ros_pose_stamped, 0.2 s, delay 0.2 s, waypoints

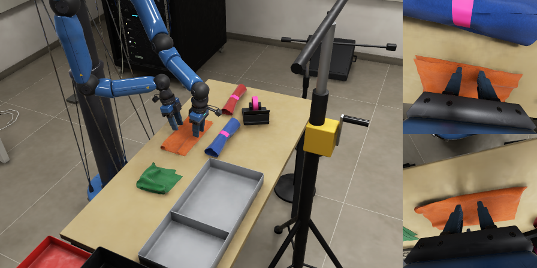R 412 -45 41, 25 0 -97, 1 100 0, 35. L 522 -44 36, -11 0 -99, -1 -100 0, 37. Base. Camera 1289 -1346 1165, -40 69 -60, 89 46 -6
right_pose: {position: {x: 0.4121, y: -0.0447, z: 0.0415}, orientation: {x: 0.003, y: 0.992, z: 0.001, w: 0.127}}
right_gripper: {position: 0.0352}
left_pose: {position: {x: 0.5219, y: -0.0435, z: 0.0364}, orientation: {x: 0.998, y: -0.004, z: -0.055, w: 0.001}}
left_gripper: {position: 0.0367}
base: {forward: 0.0000, left: 0.0000, turn_left: 0.000}

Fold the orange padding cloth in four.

right_pose: {position: {x: 0.4134, y: -0.0438, z: 0.0312}, orientation: {x: -0.002, y: 0.992, z: -0.002, w: 0.128}}
left_pose: {position: {x: 0.5250, y: -0.0432, z: 0.0251}, orientation: {x: 0.998, y: -0.004, z: -0.069, w: 0.001}}
base: {forward: 0.0000, left: 0.0003, turn_left: 0.000}
